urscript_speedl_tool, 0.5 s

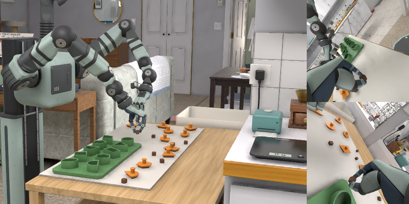R -55 465 1860, 1 100 0, 100 -1 7, 4, tips 13 26 104, 14 48 105, 6 37 58, -8 34 52. L -61 453 2075, -1 100 1, 35 -1 94, 3, tips 13 -28 104, 13 -50 105, 6 -37 57, -9 -34 51. Base. Camera 1305, 0 18 98, 100 -2 0

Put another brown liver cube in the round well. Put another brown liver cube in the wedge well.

speedl(in_tool([-0.171, -0.211, -0.049, 0.01, 0.00, 0.76]), a=5) # right
rq_move(255) # right
set_thumb([0.000, 0.000, 0.000]) # right
set_index([0.000, 0.000, 0.000]) # right
set_middle([0.000, 0.000, -0.007]) # right
set_ring([0.000, 0.000, -0.005]) # right
speedl(in_tool([-0.055, -0.269, -0.015, 0.00, 0.00, -0.05]), a=5) # left
rq_move(255) # left
set_thumb([0.000, 0.000, 0.000]) # left
set_index([0.000, 0.000, 0.000]) # left
set_middle([0.000, 0.000, -0.003]) # left
set_ring([0.000, -0.002, -0.005]) # left
set_base([0.000, 0.000, 0.000])
